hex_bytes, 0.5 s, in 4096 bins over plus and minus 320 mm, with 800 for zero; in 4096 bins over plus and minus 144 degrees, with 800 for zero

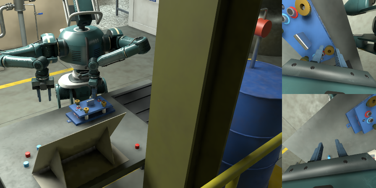R -470 873 1403, -1 100 -1, 96 1 29, 40. L -230 955 1612, 1 100 1, 4 -1 100, 37. Base. Camera 1041, 3 50 87, 100 -6 0

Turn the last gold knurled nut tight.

800800800800800800A118008008007FB800479A9B800800800
